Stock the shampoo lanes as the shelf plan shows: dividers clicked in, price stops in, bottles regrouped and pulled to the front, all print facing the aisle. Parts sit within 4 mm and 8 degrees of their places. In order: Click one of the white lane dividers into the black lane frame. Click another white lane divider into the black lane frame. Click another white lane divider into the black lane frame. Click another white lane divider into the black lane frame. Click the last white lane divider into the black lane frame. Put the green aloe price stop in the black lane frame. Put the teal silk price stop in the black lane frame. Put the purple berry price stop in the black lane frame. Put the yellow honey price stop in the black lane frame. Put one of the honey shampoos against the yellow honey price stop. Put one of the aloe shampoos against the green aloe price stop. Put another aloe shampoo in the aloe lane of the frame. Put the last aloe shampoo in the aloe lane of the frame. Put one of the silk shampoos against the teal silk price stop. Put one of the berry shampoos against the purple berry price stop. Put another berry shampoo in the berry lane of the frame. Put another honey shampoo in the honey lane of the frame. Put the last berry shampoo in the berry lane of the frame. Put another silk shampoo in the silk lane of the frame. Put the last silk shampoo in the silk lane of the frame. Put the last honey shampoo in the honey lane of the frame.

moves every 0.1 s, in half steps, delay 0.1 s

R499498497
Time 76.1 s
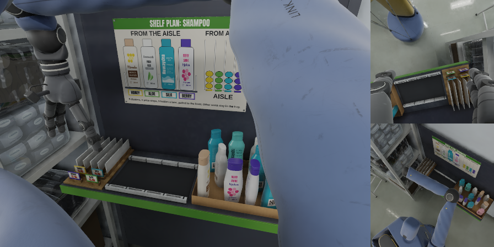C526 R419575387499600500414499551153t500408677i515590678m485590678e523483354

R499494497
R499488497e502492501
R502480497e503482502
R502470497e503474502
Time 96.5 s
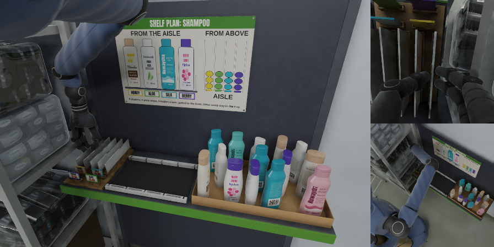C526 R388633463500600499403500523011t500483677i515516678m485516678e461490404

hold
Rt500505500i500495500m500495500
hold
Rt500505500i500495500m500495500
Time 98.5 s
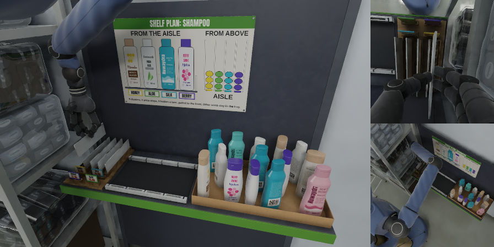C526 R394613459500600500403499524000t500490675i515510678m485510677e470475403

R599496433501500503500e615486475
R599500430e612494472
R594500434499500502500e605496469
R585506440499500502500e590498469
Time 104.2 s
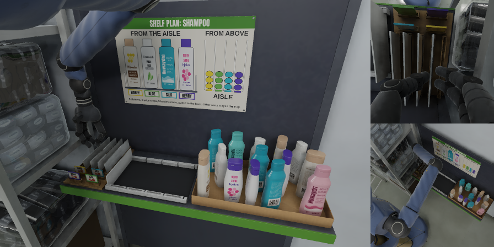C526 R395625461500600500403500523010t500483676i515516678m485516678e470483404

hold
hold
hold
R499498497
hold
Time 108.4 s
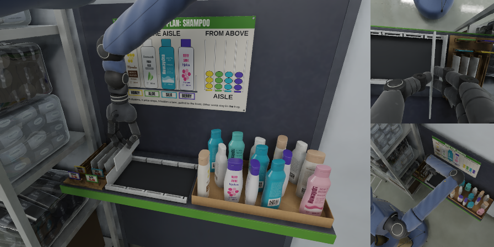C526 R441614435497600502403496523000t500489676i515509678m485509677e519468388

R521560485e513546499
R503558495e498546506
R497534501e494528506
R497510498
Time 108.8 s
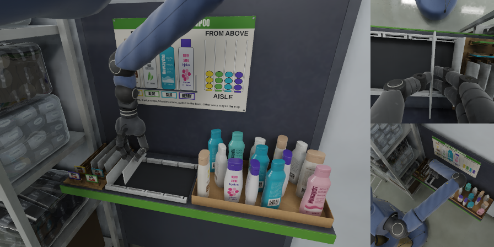C526 R446626432497600500403497524000t500489676i515509678m485509677e524476386

hold
hold
hold
hold
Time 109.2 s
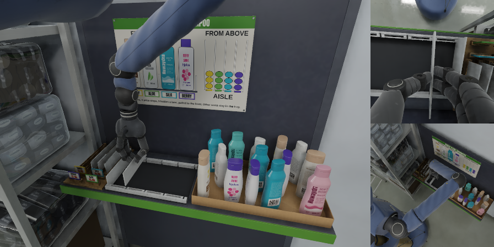C526 R446627432497600501403497524000t500489676i515509678m485509677e524477386

hold
R496498500
hold
hold
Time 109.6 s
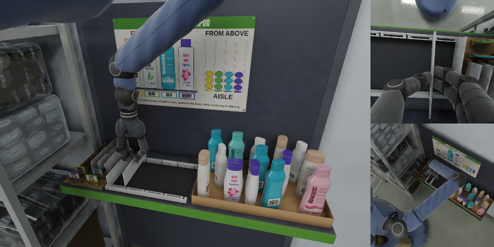C526 R445627432497600501403497524000t500489676i515509678m485509677e523477386

R498496499
hold
R498500499
R498506499
R498510499500502500500
R498510499
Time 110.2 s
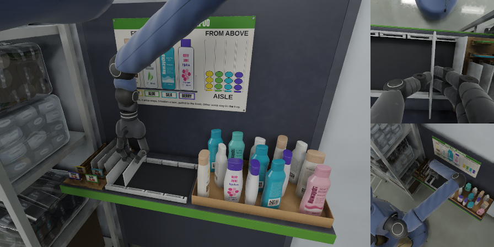C526 R445628432497600501403497524000t500489676i515509678m485509677e523477386

R498510499
R497510498
R497510498
R497510498e506522499
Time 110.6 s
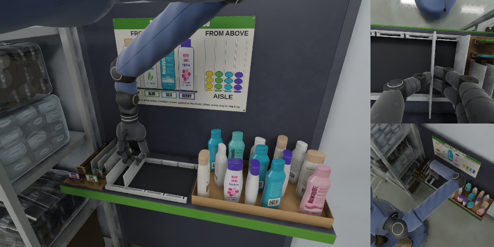C526 R445631432497600501403497525000t500489676i515509678m485509677e523480387

R498514499e509534496
R500520500e512542496
R501520503e507538497
R499510502500500500500
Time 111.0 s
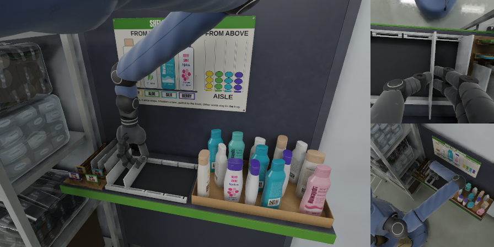C526 R445634432497600501403497524000t500490675i515509678m485510677e525485386

hold
hold
Rt500520490i500483493m500484493
Rt500507497i500494498m500494498
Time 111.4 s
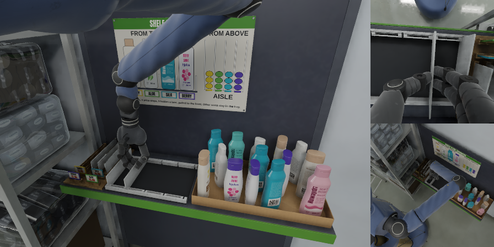C526 R446634432496600501403496525000t500490675i515509678m485509677e525487386

R497502501t500499500i500501500m500501500
Rt500498500i500502500m500502500
Rt500498500i500504500m500504500
Rt500498500
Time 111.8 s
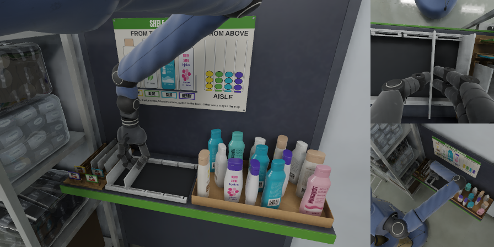C526 R446635432497600501403496525002t500486676i515511678m485511677e525487386

hold
Rt500499499
hold
hold
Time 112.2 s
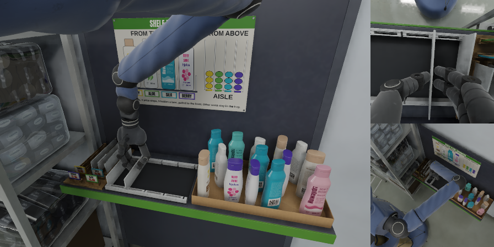C526 R446635433497600501403496524007t500485675i515514678m485514678e525487386

R498496499i500501500
Rt500500501i500502500m500501500
R497492498t500499501m500502500
R494476498
R488460504t500499501
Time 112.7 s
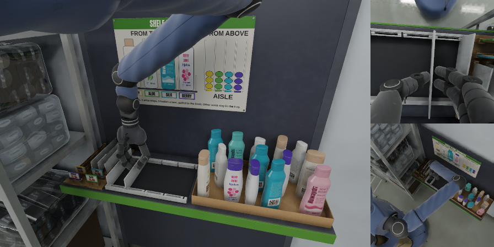C526 R445634432497600501403496525009t500484676i515515678m485515678e525487386

R467450519
R441450534499500497500e447476528
R420464549e418484540
R409480554
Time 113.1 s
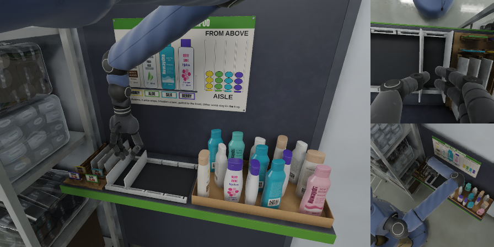C526 R437624438497600501403497525010t500483677i515515678m485516678e520481389

R404490558499498497500
R407498557
R409502554499500497500e395514535
R414504550
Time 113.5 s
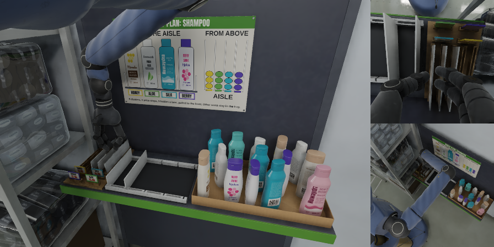C526 R417623451499600500403499524010t500483677i515515678m485516678e499483397

R429506541502500497500
R452510527
R478506512
R493500503
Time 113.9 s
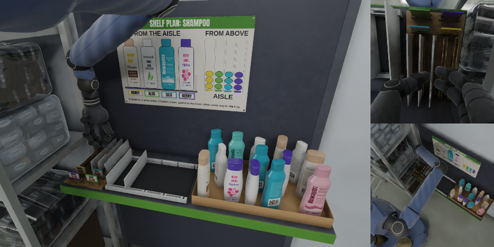C526 R404625459500600499403500524010t500483677i515516678m485516678e481486402

hold
hold
hold
hold
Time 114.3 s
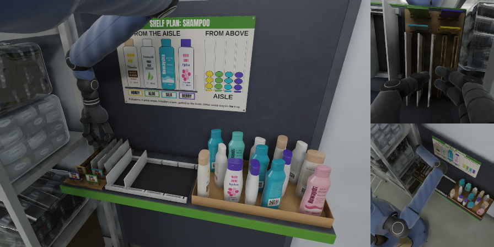C526 R404625459500600500403500524010t500483677i515516678m485516678e480486402

R502518497
R506536494
R506536494
R501526498
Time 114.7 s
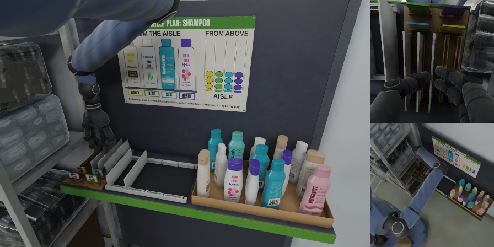C526 R405630459500600500403500524010t500483677i515516678m485516678e480489402

R497514498
hold
Rt500499500
hold
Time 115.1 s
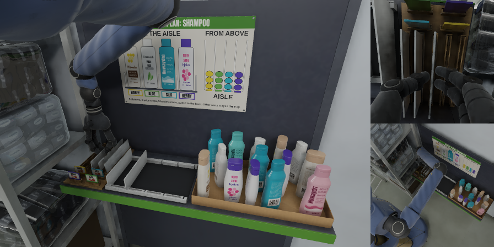C526 R405633459500600500403500524010t500483677i515516678m485516678e480492402

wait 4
R499496497
hold
R498498499
hold
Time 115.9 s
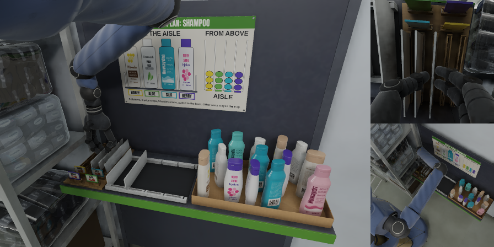C526 R405633459500600500403500524011t500483677i515516678m485516678e480492402

Rt500505500i500495500m500496500
hold
Rt500505500i500495500
Rt500505500i500495500m500496500
Rt500500499i500500499m500496501
Rt500500499i500500499m500499500
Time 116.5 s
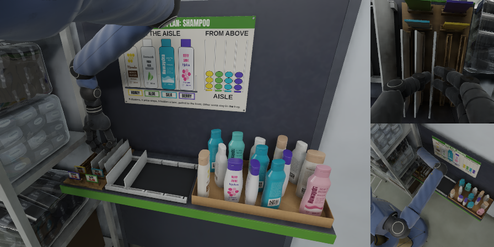C526 R405633459500600500403500524002t500487677i515511679m485512678e480492402

Rt500511495i500491496m500493497
Rt500523489i500483493m500486493
Rt500530483i500477489m500480489
Rt500528484m500479489
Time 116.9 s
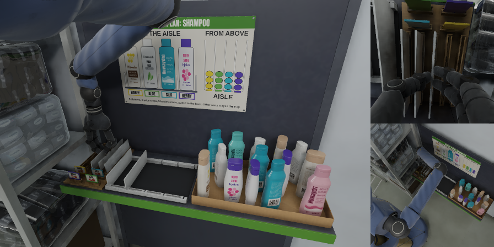C526 R405633459500600500403500524000t500489676i515510677m485510678e480492402

Rt500527485
hold
hold
R498474499e497484501
R498450499
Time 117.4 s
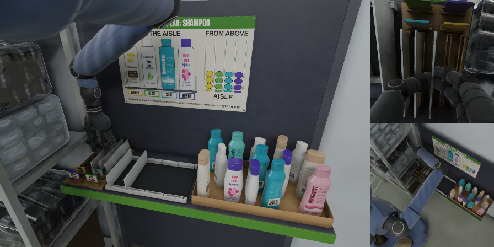C526 R405633459500600500403500524000t500490676i515510677m485510677e480492402

R499424497
R502414494e514444497
R524428484
R549452472499500502500
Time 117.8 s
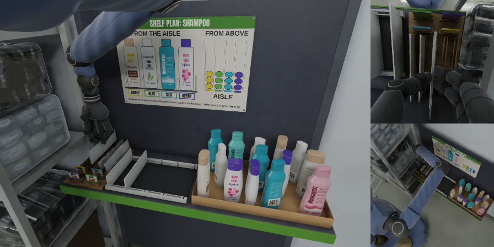C526 R406619458500600501403500524000t500490676i515510677m485510677e484482401

R580476456
R601492445e607486466
R609498439499500502500e608488459
R608498441e610490453
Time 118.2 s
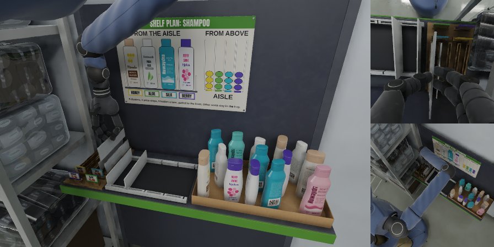C526 R422613450499600501403499524000t500490676i515510677m485510677e503475396

R607496440499500502500e609492448
R607498440e601494445
R605500443499500502500e596496442
R598506446e592500440
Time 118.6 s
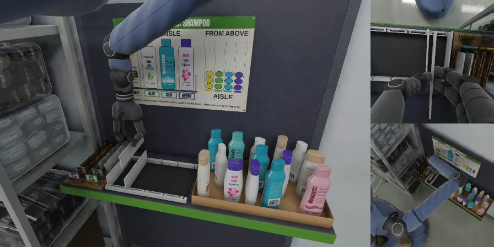C526 R446613437497600501403497524000t500490676i515510677m485510677e527472384

R573526459e562512458
R542548474
R516560489
R502554497
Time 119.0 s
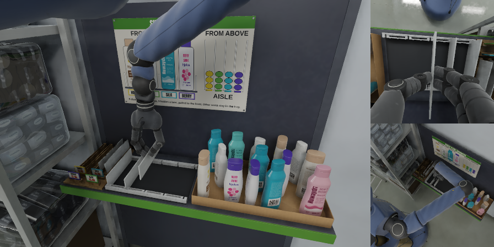C526 R463619428497600501403496524000t500490676i515510677m485510677e540475375

R497532498500500500500
R498508499t500526486i500477489
hold
R498496496
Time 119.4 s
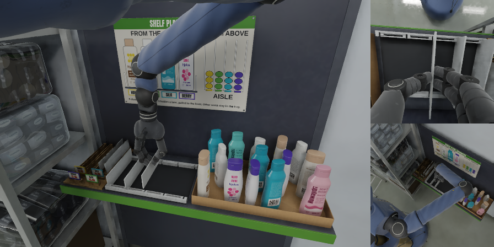C526 R463627428497600501403497524000t500490676i515510677m485510677e540480376

hold
hold
hold
R496496500
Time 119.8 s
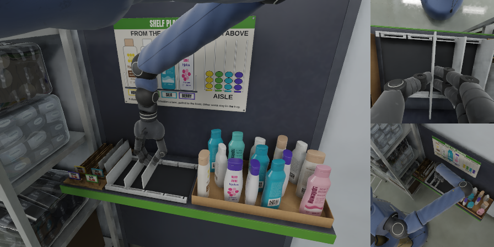C526 R464627428497600501403496524000t500490676i515510677m485510677e540481375

hold
hold
hold
R502504497
R502512497
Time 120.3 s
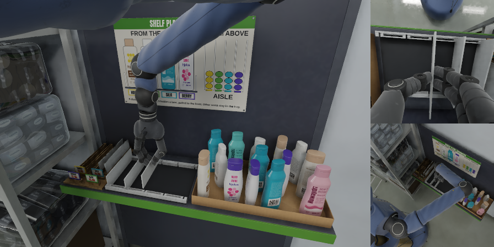C526 R463627428497600501403496524000t500490676i515510677m485510677e540480376

R502512497
R499510497
R498510499
R497510498
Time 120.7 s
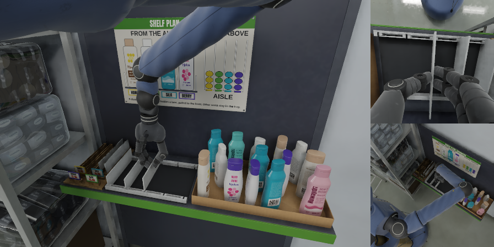C526 R464630428497600501403496524000t500490676i515510677m485510677e541483376

R497510498e495506504
R497512498
R497516501
R498518499t500525487i500476488m500479489
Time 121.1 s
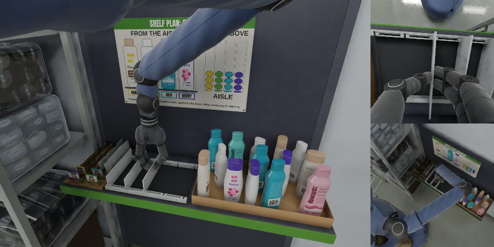C526 R464633428497600501403497524000t500490676i515510677m485510677e540484376

R498510499
hold
hold
Rt500513494i500488495m500489495
